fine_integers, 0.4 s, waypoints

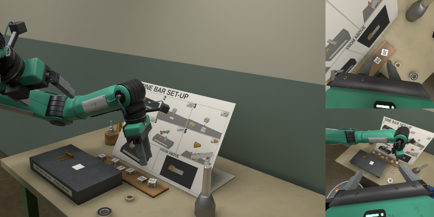R 449 -79 1147, 43 64 -63, 90 -38 23, 110. L 704 28 914, 21 -9 -97, -43 -90 -1, 44. Base. Camera 555 -829 1343, 22 93 -30, 98 -22 2
44938,-7885,114731,-20933,-15475,-11666,11000,70390,2821,91435,29997,-6812,3575,4403,0,0,0

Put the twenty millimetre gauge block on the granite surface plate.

44942,-7902,114743,-20928,-15485,-11675,11000,71720,767,90006,30033,-6700,3226,4403,-1,3,-6
